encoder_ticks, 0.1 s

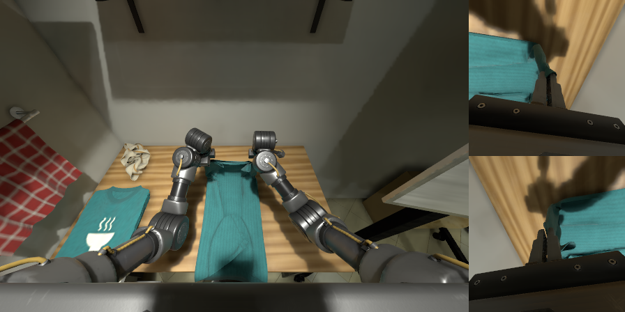R joints 34 0 -36 89 37 -105 -92, 606 -105 175, 31 0 -95, -95 -1 -31, 4. L joints 29 -8 -9 93 -22 -105 -58, 605 128 177, 31 0 -95, 95 0 31, 4. Torso joints 869. Base. Head 0 49. Camera 130 0 762, 66 0 -75, 0 -100 0
2433,2044,1642,3065,2466,848,1005,4,2374,1962,1946,3101,1796,848,1386,4,869,0,0,2048,2048,2603

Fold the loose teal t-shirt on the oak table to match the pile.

2432,2048,1638,3072,2467,846,1009,0,2371,1962,1946,3107,1796,845,1386,6,869,-58,0,2047,2048,2603
